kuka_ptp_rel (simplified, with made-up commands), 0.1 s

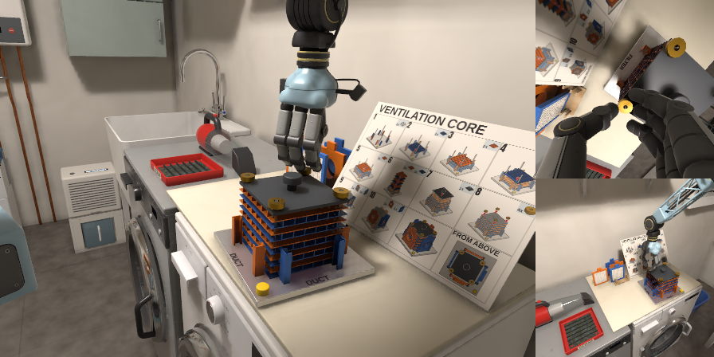R joints 20 26 9 108 -5 46 162, 664 -137 189, 0 0 -100, -99 -17 0, 24, tips 0 -22 176, 30 15 176, 0 25 178, -30 15 176. Torso joints 530. Base. Camera 92 -519 402, 71 60 -36, 65 -76 3

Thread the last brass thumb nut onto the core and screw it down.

PTP_REL {A1 1.56, A2 0.08, A3 1.98, A4 0.04, A5 -1.23, A6 0.05, A7 -8.45}
GRIP(35.6)
SET_thumb({thumb_x 0.0, thumb_y -1.6, thumb_z 0.9})
SET_index({index_x 0.0, index_y 2.8, index_z 1.0})
SET_middle({middle_x 0.0, middle_y 1.7, middle_z -0.1})
SET_ring({ring_x 0.0, ring_y 2.8, ring_z 1.0})
